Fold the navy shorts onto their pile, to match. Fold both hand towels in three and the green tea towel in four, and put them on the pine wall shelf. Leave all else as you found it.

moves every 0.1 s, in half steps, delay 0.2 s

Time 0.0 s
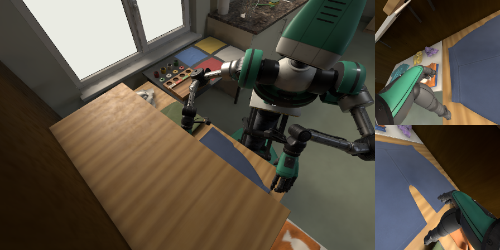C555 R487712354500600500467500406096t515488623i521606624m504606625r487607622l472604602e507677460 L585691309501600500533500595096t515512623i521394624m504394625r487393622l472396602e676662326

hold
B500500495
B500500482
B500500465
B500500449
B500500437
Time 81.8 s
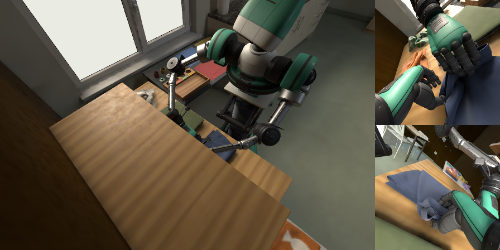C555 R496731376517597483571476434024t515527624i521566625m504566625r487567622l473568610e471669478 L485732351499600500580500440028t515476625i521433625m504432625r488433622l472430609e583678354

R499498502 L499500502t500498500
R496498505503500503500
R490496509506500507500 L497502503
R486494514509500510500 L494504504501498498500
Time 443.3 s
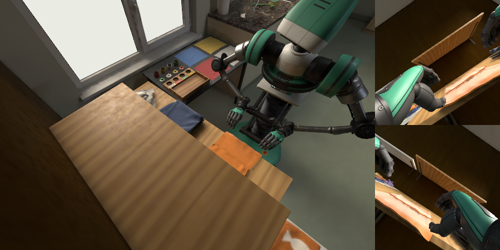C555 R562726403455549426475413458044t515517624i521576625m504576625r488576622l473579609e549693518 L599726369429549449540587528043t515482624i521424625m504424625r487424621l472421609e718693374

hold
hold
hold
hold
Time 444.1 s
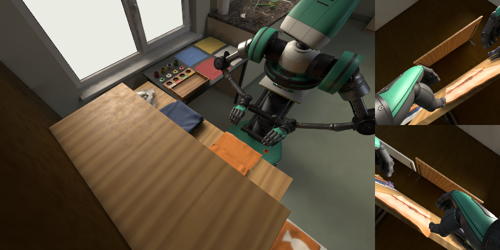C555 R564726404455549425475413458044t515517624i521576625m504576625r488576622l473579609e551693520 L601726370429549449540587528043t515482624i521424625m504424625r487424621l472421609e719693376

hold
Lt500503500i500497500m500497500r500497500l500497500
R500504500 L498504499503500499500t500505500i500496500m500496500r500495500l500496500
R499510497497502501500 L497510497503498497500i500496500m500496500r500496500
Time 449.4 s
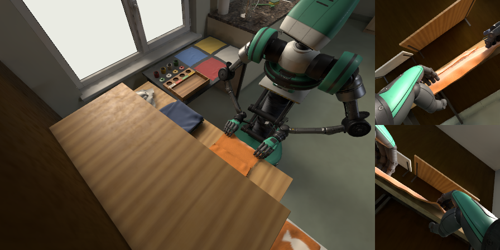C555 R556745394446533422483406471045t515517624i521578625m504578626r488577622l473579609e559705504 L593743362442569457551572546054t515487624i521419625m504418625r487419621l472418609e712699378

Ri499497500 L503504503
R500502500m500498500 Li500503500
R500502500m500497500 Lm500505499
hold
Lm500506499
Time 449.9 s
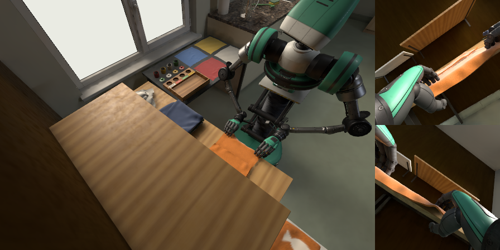C555 R556745394446533422483406471045t515517624i521577626m505577625r488577622l473579609e559705504 L594743363442569457551573546053t515487624i521419625m504418626r487419621l472418609e713699378

Ri500496499m499497499 L500504500500500500500
L500504500497500501500
L500506500494500504500
R500500500500500500500i501496500 L501506498490500509500
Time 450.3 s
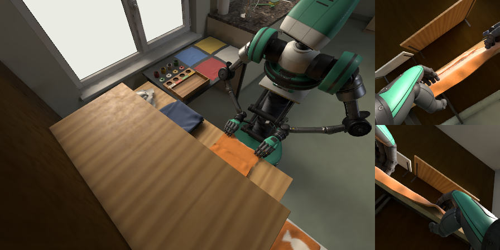C555 R556745394446533422483406471045t515517624i520577625m504577625r488577622l473579609e559705504 L594743363441568456551573545052t515487624i521420626m504419625r487419621l472418609e713699378

Rm500497500 L499508497486500514500
R500498500 L499508497481500516500
R500498500497500501500 L497508497478500518500
R500498500 L497508497480500520500
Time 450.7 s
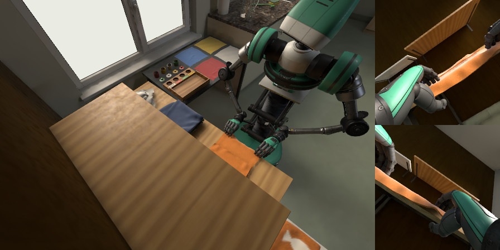C555 R556745394446533422483406472043t515517624i521575625m504576625r488577622l473579609e559705505 L593744362435556449543583536051t515487624i521421625m504421625r487419621l472418609e711701380

L497508497479500522500m500502499
R500498500i500499499 L497508497477500521500i500500499
R500496500m501499499 L495508496478500519500
R500496500499500502500m501499500 L495506496480500518500i500499500m500501500
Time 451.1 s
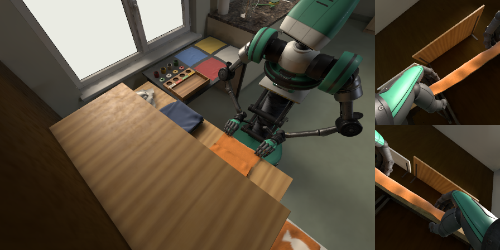C555 R556744394446532422484405473042t515517624i521574625m504575625r488577622l473579609e559706504 L593745362428540442532592524050t515487624i521422625m504422625r487419621l472418609e706705382

Ri499501500m501500500 L497504497483500517500m500500501
R502498501497498501500i500502501m500502500 L498504499487500512500i500499501m500499501
Ri500502501 L498502499491500507500
L498500499496500505500i500499500m500499500
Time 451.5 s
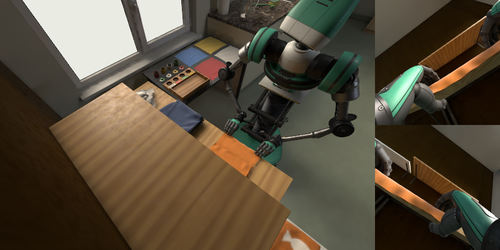C555 R556744394446531421485405473043t515517624i521575625m505575625r488577622l473579609e559705504 L592745361425524439521597512051t515487624i521420625m504422625r487419621l472418609e700708383

Lm500498500
L500500500500500500500
hold
hold
hold
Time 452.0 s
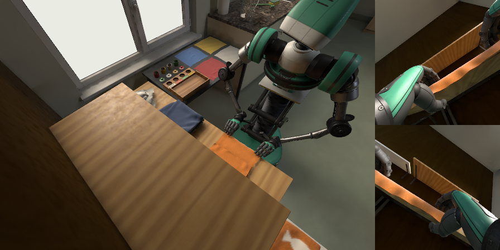C555 R556744394447530421485405474044t515517624i521576626m504576625r488577622l473579609e559705504 L592745361424521438519598510053t515487624i521420625m504420625r487419621l472418609e699708383

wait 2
R500498500t500501500i500499500r500498500l500499500 L500498500t500498500i500501500m500501500r500501500l500501500
R500496500t500505500i500495500m500496500r500494500l500495500 L500496500t500495500i500505500m500505500r500505500l500505500
R499494502i500495500 L502494501
Ri500495500m500496500r500494500l500495500 L502494501501500498500t500495500i500505500m500505500r500505500l500505500
R502496501t500504500i500494500m500496500r500494500l500495500 L502494501t500496500i500505500m500505500r500505500l500505500
R502496501i500495500m500496500r500494500l500495500 L502494501t500496500i500505500m500505500r500505500l500505500
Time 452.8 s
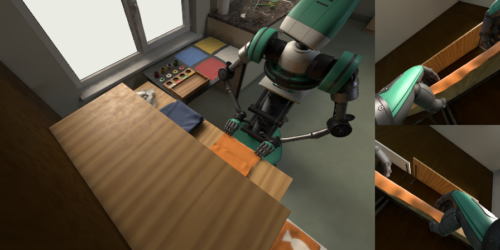C555 R556743394447530421485405474036t515521624i521571626m504573625r488571622l473574609e558705505 L592744361424521438519598510044t515483624i521424625m504424625r487423621l472422609e700708383

R502496501t500504500i500494500m500496500r500494500l500495500 L502494501t500496500i500505500m500505500r500505500l500505500
R501496503t500504500i500494500m500496500r500494500l500495500 L502494501t500496500i500505500m500505500r500505500l500505500
R501496503t500504500i500494500m500496501r500494500l500495500 L502494501t500496500i500505500m500505500r500505500l500505500
R500496500500502500500t500504500i500494499m500496500r500494500l500495500 L501494503503500499500t500496500i500505500m500505500r500505500l500505500
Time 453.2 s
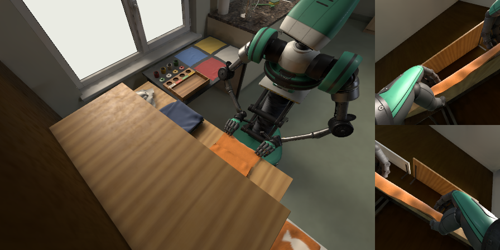C555 R556742395447530421485405474026t515526624i521564626m504568625r488564622l472568609e558705505 L592743361424522438520597511033t515478624i521430625m504430625r487430621l472429609e701707383

R500496500t500504500i500494499m500496500r500494499l500495500 L501494503t500496500i500505500m500506500r500505500l500505500
R502496501t500505500i500494500m500495500r500493499l500495500 Lt500496500i500506500m500506500r500505500l500505500
R501496503t500505500m500495500r500494499l500495500 L500496500t500496500i500506500m500506500r500505500l500505500
R500496500t500505500i500495500m500495500r500494500l500495500 L502494501t500496500i500506500m500507499r500505500l500505500
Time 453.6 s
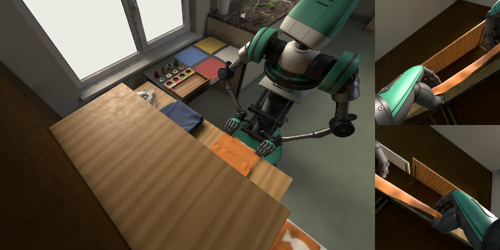C555 R557741395446530422485405474016t515530624i521558625m504562625r487557622l472561609e558705506 L592742361425523439520597512023t515473624i521435626m504435626r487436622l472435609e702707383

R500496500t500505500i500493499m500495500r500495500l500495500 L502494501501500498500t500495500i500507499m500507499r500505500l500505500
R500496500t500505500i500493499m500495500r500495500l500495500 L502496501t500495500i500507499m500507499r500505500l500505500
R501496503t500506500i500493499m500495500r500494499l500495500 L502496501t500495500i500507499m500507499r500505500l500505500
Rt500507500m500495500l500495500 L502496501t500495500m500507499r500506500l501505500
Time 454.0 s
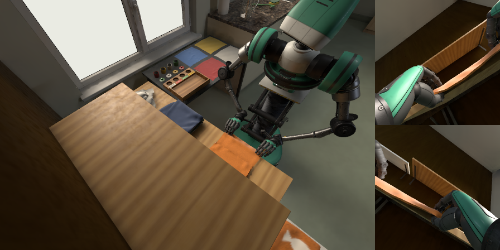C555 R557741395446530422485405474008t515534625i522554626m504557625r487552622l472556609e558705506 L593741361425524439521597512014t515469624i521441626m504440626r487441622l472440609e703706382

R500498500t500507499i499498499m500495500l501495500 Lt500495500i500506500m500508499r500506500l501506500
Rt500504499m500494500 Lt500495500i500506500m500508499r500506500l500506500
Rt500504498m500494499 Lt500495500i500507499m500504498r500506499l500505500
Rt501517495i499492497m500497498 L500504500t500493500i499508498r501506499
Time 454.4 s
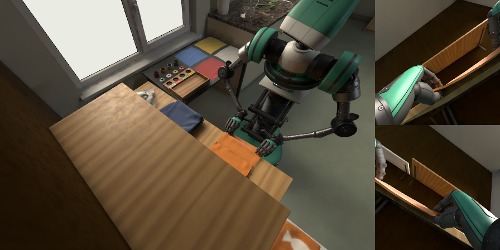C555 R557740395446530422485405474003t515534626i521552626m504552626r487547621l472550609e558704506 L593740362425523439521597512004t515464625i522445626m503444627r487447622l473447609e703706382

Rt503535486i498484493m500494495 Lt500492500i499504499m501502498
Rt506549475i497476488m501490493 Lt500488496i499509497m501506498
Rt507551470i496475486m501489493 Lt503471486i498519492m501511495r501505498
Rt506549471i494476487 Lt506457474i496529486m501516492r501507496
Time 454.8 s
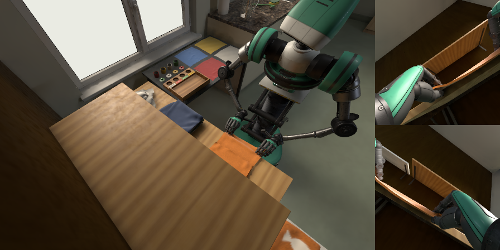C555 R557740395446530421485405474000t516535626i523549625m504550625r487547621l473549609e558704506 L593740362425523438521597511003t515463626i522446627m504445626r487450623l472451609e703706382

Rt506548471i495474486 L501506498503502499500t507453471i497531484m501516492r501508496
L501506498t508455472
Lr501504498
Lr501503499
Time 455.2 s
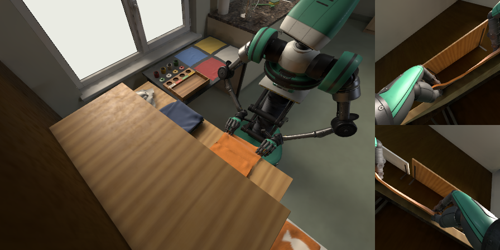C555 R557740395446530421485405474000t517538625i523551626m508551625r487546621l473549609e558704506 L593739362424523439521597512000t515461625i521446627m505448626r487454620l472451609e703706382

hold
hold
R498496499503500499500 L499502497503500497500
R497488497505498498500 L497496497507500494500
R497480497506498496500 L497486497511502489500
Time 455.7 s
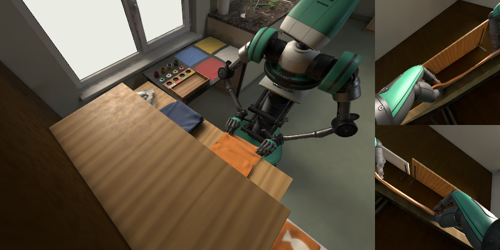C555 R557740395446531422484405473000t517538625i523551626m508551625r487546621l473549609e558704507 L593739362424524439521597512000t515460625i521446627m506448626r488458619l472451609e704706382

R495472496506498496500 L496476494511502487500
R495468496509496493500 L496468494515502484500
R494464493515496489500 L494464493519502484500
R493462491519498484500 L492462493522502481500
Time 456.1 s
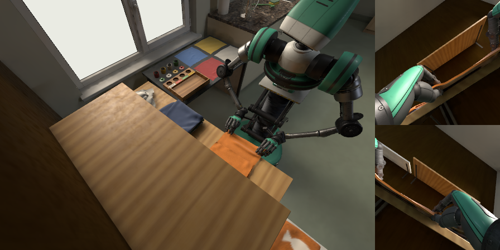C555 R556735394449537422482407468000t517538625i522551626m508551625r487546621l473549609e555701509 L592736361427536442530593520000t515461625i522446627m506448626r488458619l472451609e708702380

R492462488522500481500m497488494 L492462488523500479500
R490464486524500477500 L492464488524500477500
R490466486524500477500 L490466488523500479500
R489468485524498477500 L488468487523500479500
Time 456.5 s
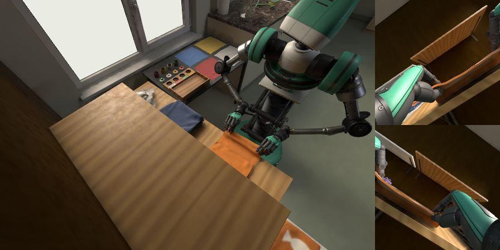C555 R555729392455554429470416455000t516538625i522551626m507551625r487546621l473549609e551697513 L591729359433555450543584534000t515461625i522447627m506448626r488458619l472451609e713698377

R489470485525498478500 L487468484525500479500
R487472482525500478500e471478485 L487470484525500478500e490476464
R487474482523500479500 L487472484525502478500
R485476482523500479500 L487474484524502477500
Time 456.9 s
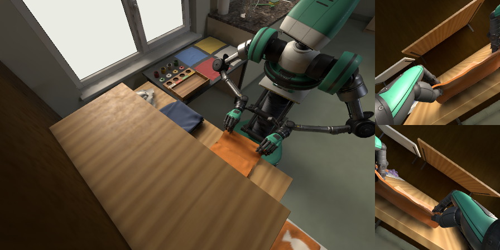C555 R552723390465572440458431442000t516538625i522551626m506551625r487546621l473549609e547693512 L588724357442572461554570547000t515461625i522447627m506449626r488458619l472451609e713694372

R485476484525498478500 L485476484524500477500
R485476482525498478500 L485476484525500478500
R485478482525500478500 L485478484525500478500
R487482482523500479500 L485480484523500479500
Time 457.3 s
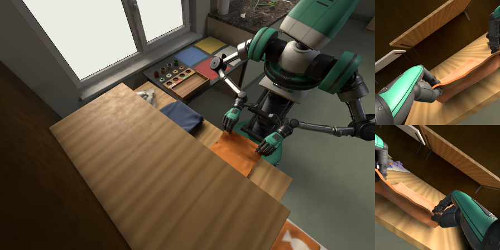C555 R549718386479587455448451430000t516538625i522551626m506551625r487546621l473549609e541689507 L585719353456587476565549558000t515461625i522446627m506449626r488458619l472451609e708690364

R487486484520500482500 L486484486520500482500
R490490488514500486500 L489488489516500487500
R493492491511500489500 L494492493510500491500
L497494497506500496500
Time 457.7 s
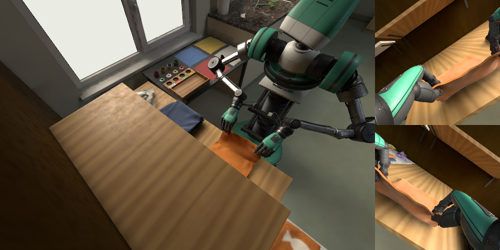C555 R547716383490593466443466425000t516538625i522551626m506551625r487546621l473549609e538686500 L583716351467594487570533563000t515461625i522446627m505449626r488458619l472451609e701687359

hold
hold
hold
hold
B501500500
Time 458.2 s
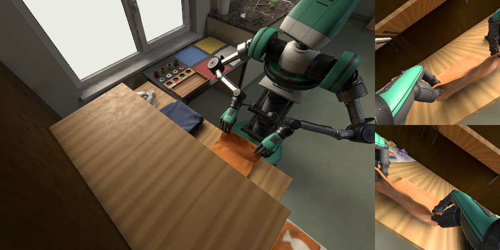C555 R547715383491594467442468425000t516538625i522551626m506551625r487546621l473549609e538686499 L583716351468594489570532564000t516461625i522446627m505450626r488458619l472451609e700687358

R500498500 B507500500
B517500500
B526500500
B532500500
B535500500
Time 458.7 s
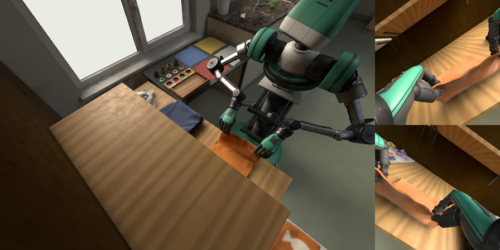C555 R543715379491594467442468425000t516538625i522551626m506551625r487546621l473549609e534686495 L580716347468594488570532564000t516461625i522446627m505450625r488458619l472451609e696687354

B534500500
B530500499
B523500499
B514500500
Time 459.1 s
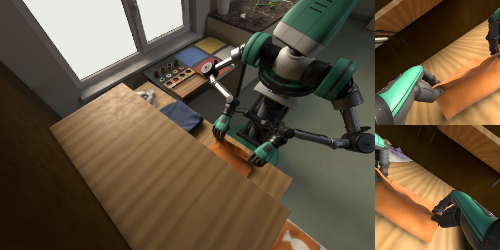C555 R534715368491594467442468425000t516538625i522551626m506551625r487546621l473549609e524686485 L570716336468594489570531564000t516461625i522446627m505450625r488458619l472451609e687687344

hold
hold
hold
hold
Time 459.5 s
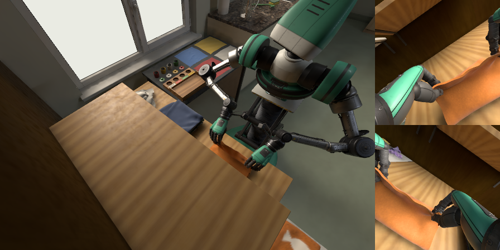C555 R531715366491594467442468425000t516538625i522551626m506551624r487546621l473549609e522686482 L568716334468594489570531564000t516461625i522446627m505450625r488458619l472451609e685687342

hold
hold
hold
hold
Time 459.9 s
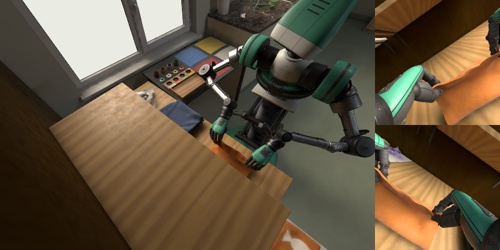C555 R531715366491594467442468425000t516538625i522551626m506551624r487546621l473549609e522686482 L567716334468594489570531564000t516461625i522446627m505450625r488458619l472451609e685687342

R497500497503500497500 L499500497503500497500
R494504493507500494500 L494502493507500494500
R490506488512500490500 L490504488512500490500
R487508484516500485500 L489506485516500485500
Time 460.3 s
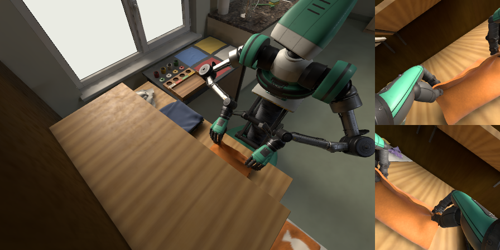C555 R531715366493595469442471424000t516538625i522551626m506551624r487546621l473549609e522686481 L567716334470595491571529564000t516461625i522446627m505450626r488458619l472451609e684687341

R486508480520500482500 L485510482520500482500
R484512479523500479500 L484512479521500478500t506455472
R484514479524498477500 L484512481523502479500
R482514478524498477500 L484512481523502479500
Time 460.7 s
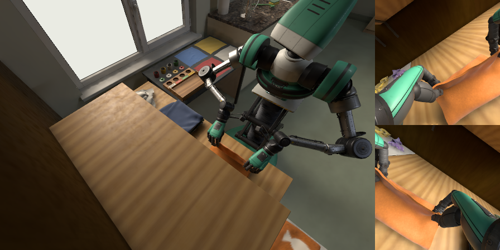C555 R529718362505598482439488422000t516538625i522551626m506551624r487546621l473549609e521685474 L565719330482598503573511567000t516461625i522446627m505450626r488458619l472451609e676686339

R484516479523500479500 L485514482523500479500
R484516479525500479500 L485514482524500477500
R485520482525500479500 L485516482524500477500
R485520482523500479500 L485518482523500479500
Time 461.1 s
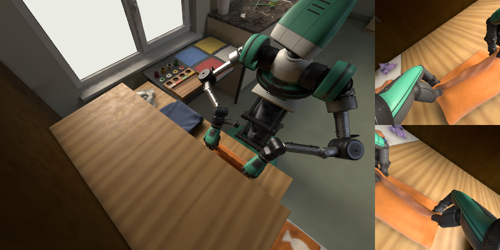C555 R526721359520598499439511421000t516538625i522551626m506551624r487546621l473549609e521684464 L563722327497598520573489567000t516461625i522446627m505450626r488458619l472451609e666685337

R485522484523500479500 L487520484523500479500
R485522484523500479500 L487520484523500479500
R487522484524500477500 L486520486523500479500
R489522485523500479500 L488520487523500479500
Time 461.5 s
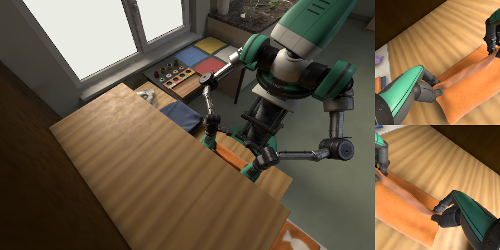C555 R523726356535593515443534425000t516538625i522551626m506551624r487546621l473549609e523682453 L560726324512593536570466563000t516461625i522446627m505450626r488458619l472451609e655684337

R490518486520500482500 L491520490520500480500
R493516489519500484500 L495516492517500483500
R494512493515500489500 L496512494513500488500
R498508495510500491500 L498508495510500491500
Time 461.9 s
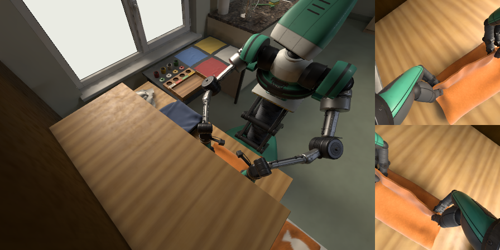C555 R522729354548583528449552432000t516538625i522551626m506551624r487546621l473549609e526680442 L559729322524583549564448557000t516461625i522446627m505450626r488458619l472451609e643681338

R499504497
Li496531484
hold
hold
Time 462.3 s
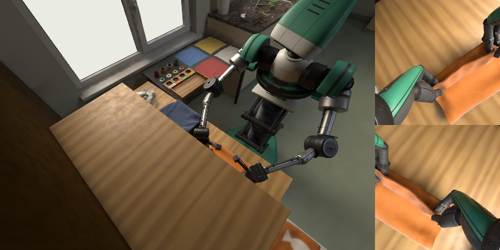C555 R522730353551580532451557434000t516538625i522551626m506551624r487546621l473549609e528678438 L558730322528580553562443554000t516461625i522446627m505450626r488458619l472451609e640680339

L500500500
hold
Rt506547472r500501501
R498500499t504535482i497483492m499495497r500506501l498505501 L498500499t504467482i497521490m499506495r499493502l499495501
R496500499t500508495i499503499m499509500r500512501l498513501 L497500497t501494496i499499499m499491499r499485502l498485501
R495500496t499488499i499516500m498513500r499521500l499523501 L495500496t499514500i499487499m499480501r498477503l500478500
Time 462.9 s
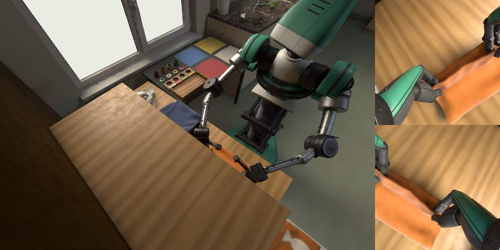C555 R522731353551580532451557434000t516538625i522551626m506551624r487548622l472550609e528678438 L558731322528580553562443554000t516461625i522446627m505449626r488457619l472450610e640680339

R496500494502500501500t499484499i499519499m498516500r500515500l501518500 L495500496t500517500i499482500m500482500r499478502l501483499
R497500497t499481501i498518499m498516501r501509499l501510499 Lt500519501i499483498m500487500r500487500
Rt500491500i499508499m500508501r501506500l501504499 L498500499t500508500i500493499m500496499r501493499l501496499
Rt500498500i500501500r500504500 Li500500499m499500500
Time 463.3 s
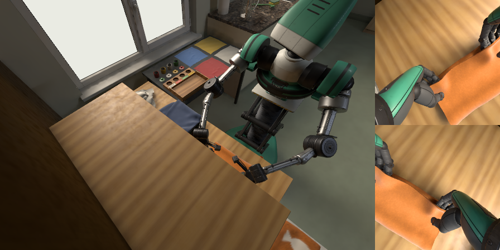C555 R521731352551580532451558435033t515523624i521571625m503570625r488567621l472571610e528677436 L557731321528580553562443554033t515477624i521428625m504429625r487432622l472429609e638680339

Rt500502500 Lt500499500m500501500
Rm500499500
Ri500499500 Li500501500
hold
hold
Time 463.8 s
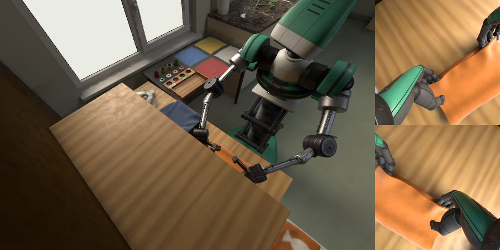C555 R521731352551580532451558435032t515524624i521570625m504570625r487570622l472573610e528677436 L557731321528580553562443554032t515477624i521430625m504430625r488430621l473427609e638680339

R497500497497500501500 L497498497
R494498493495500502500 L494496493497500503500
R492496488492500505500 L491496490493500506500
R489496485490500509500 L489494485490500509500
R484494481487500512500 L485494482488500510500
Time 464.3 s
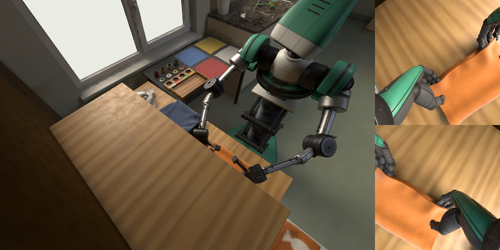C555 R519731351549582530450555433032t515524624i521570625m504570625r487570622l472573610e528677436 L556730320526582551563445555032t515477624i521430625m504430625r488430621l473427609e638679339

R480492480486500514500 L482490480486500514500
R478488479484500513500 L480488480486500514500
R480484480484500513500e489494511 L481484478484500515500
R487482484484502515500 L485482484484500515500
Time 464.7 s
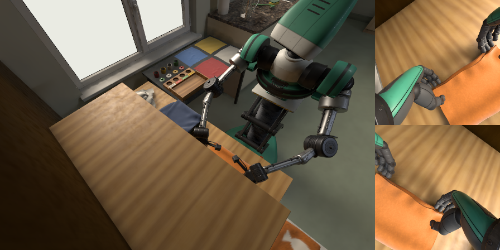C555 R515729346541589521445542427031t515524624i521570625m504570625r487570622l472573610e528677437 L552729315518589543568458560031t515477624i521430625m504430625r488430621l473427609e639679339

R493480491484502515500 L493480491484500515500e528500489
R498478499484500515500 L498478499484500515500
R503474503484500515500 L502474501484500515500
R504470506481500516500 L504472506483500517500
